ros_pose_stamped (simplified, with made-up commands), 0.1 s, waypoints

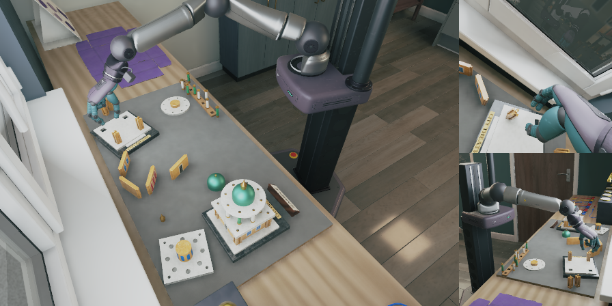R 781 17 123, -1 3 -100, 95 30 0, 34, tips 15 22 125, 24 71 126, 6 71 125, -10 40 65, -22 39 59. Base. Camera 603 901 798, -18 -66 -73, -96 27 -1
pose: {position: {x: 0.7809, y: 0.0165, z: 0.1234}, orientation: {x: -0.593, y: -0.805, z: -0.009, w: 0.011}}
gripper: {position: 0.0342}
thumb: {thumb_x: 0.0149, thumb_y: 0.0222, thumb_z: 0.1246}
index: {index_x: 0.0237, index_y: 0.0714, index_z: 0.1256}
middle: {middle_x: 0.0062, middle_y: 0.0713, middle_z: 0.1254}
ring: {ring_x: -0.0100, ring_y: 0.0401, ring_z: 0.0653}
little: {little_x: -0.0216, little_y: 0.0393, little_z: 0.0589}
base: {forward: 0.0000, left: 0.0000, turn_left: 0.000}

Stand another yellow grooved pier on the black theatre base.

pose: {position: {x: 0.7892, y: -0.0267, z: 0.1214}, orientation: {x: -0.669, y: -0.743, z: -0.006, w: 0.009}}
gripper: {position: 0.0349}
thumb: {thumb_x: 0.0150, thumb_y: 0.0215, thumb_z: 0.1246}
index: {index_x: 0.0237, index_y: 0.0710, index_z: 0.1256}
middle: {middle_x: 0.0061, middle_y: 0.0719, middle_z: 0.1253}
ring: {ring_x: -0.0100, ring_y: 0.0406, ring_z: 0.0657}
little: {little_x: -0.0214, little_y: 0.0393, little_z: 0.0591}
base: {forward: -0.0007, left: 0.0001, turn_left: 0.000}
